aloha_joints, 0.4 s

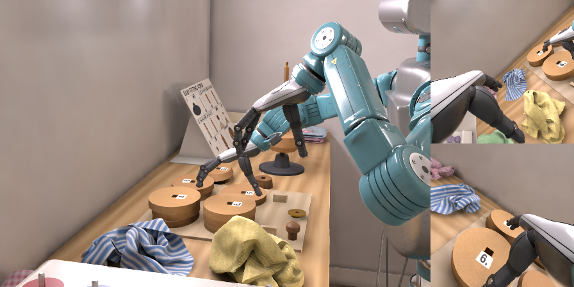R joints 80 11 -81 99 31 -81 88, 539 62 869, 6 22 -97, 100 2 6, 96, tips 15 -29 113, 21 123 113, 4 123 114. L joints 57 66 -7 138 76 -109 49, 409 320 1052, 0 0 -100, -100 0 0, 96, tips 15 12 123, 21 -106 124, 4 -106 125. Torso joints 231. Base. Camera 313 1260 1289, 21 -95 -24, -98 -22 2
[0.993, 1.157, -0.114, 2.405, 1.323, -1.903, 0.848, 1.00, 0.015, 0.012, 0.123, 0.021, -0.106, 0.124, 0.004, -0.106, 0.125, 1.400, 0.196, -1.420, 1.727, 0.540, -1.421, 1.537, 1.00, 0.015, -0.029, 0.113, 0.021, 0.123, 0.113, 0.004, 0.123, 0.114, 0.231, 0.000, 0.000, 0.000]

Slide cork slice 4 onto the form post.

[0.989, 1.157, -0.113, 2.406, 1.321, -1.901, 0.848, 1.00, 0.015, 0.012, 0.123, 0.021, -0.106, 0.124, 0.004, -0.106, 0.125, 1.463, 0.144, -1.348, 1.377, 0.679, -1.162, 1.290, 1.00, 0.015, -0.030, 0.113, 0.021, 0.123, 0.113, 0.004, 0.122, 0.114, 0.231, 0.000, 0.000, 0.000]
